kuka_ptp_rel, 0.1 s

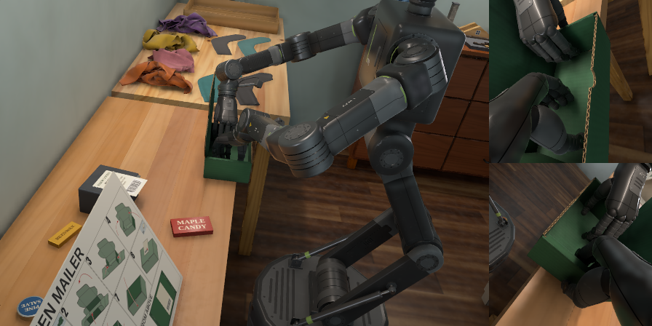R joints 52 31 -71 77 91 -65 -68, 441 -98 822, 1 -5 -100, -18 98 -5, 5, tips 15 38 122, 21 59 125, 5 58 124, -12 58 120, -28 57 109. L joints 58 36 -93 100 45 -40 24, 411 43 817, 0 1 -100, -59 81 1, 54, tips 15 -12 124, 21 -82 125, 4 -82 125, -13 -82 121, -27 -84 109. Torso joints 374. Base. Camera 359 1249 1580, 1 -85 -53, -99 -9 13

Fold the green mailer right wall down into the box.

R: PTP_REL {A1 -0.29, A2 0.16, A3 0.35, A4 0.01, A5 0.44, A6 0.25, A7 -0.25}
R: GRIP(5.9)
L: GRIP(56.0)
